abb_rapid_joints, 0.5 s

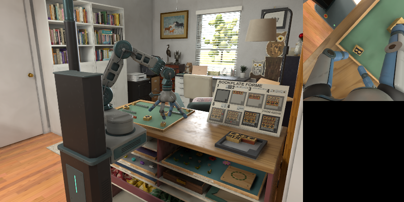R joints -78 117 20 106 0 55 -42, 386 -77 81, 0 0 -100, 100 5 0, 45, tips 0 -32 157, 124 0 138, 0 32 157, -124 0 139. Torso joints 592. Base. Camera -655 -725 500, 78 57 -26, 59 -81 -1
MoveAbsJ [-77.9,117.4,19.7,105.5,-0.2,54.6,-42.1], vmax, fine, tool0;
g_MoveTo 44.7;
Set_thumb [0.0,-32.0,157.3];
Set_index [123.9,0.0,138.2];
Set_middle [0.0,31.7,157.2];
Set_ring [-123.6,0.0,138.6];
Set_torso [591.7];
Set_base [0.0,0.0,0.0];

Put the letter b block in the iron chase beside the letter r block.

MoveAbsJ [-81.2,116.9,19.5,108.6,0.0,51.9,-50.1], vmax, fine, tool0;
g_MoveTo 44.4;
Set_index [123.7,0.0,138.3];
Set_ring [-123.8,0.0,138.3];
Set_base [0.1,0.0,0.0];
